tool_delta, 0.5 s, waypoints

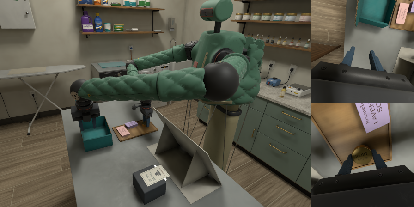R -47 682 1074, 0 100 0, -42 0 91, 54. L -300 465 688, -10 97 22, 91 0 42, 43. Base. Camera 715, 1 44 90, 100 -3 0

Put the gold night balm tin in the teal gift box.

R560500432500500500491 L500501499 B500500500
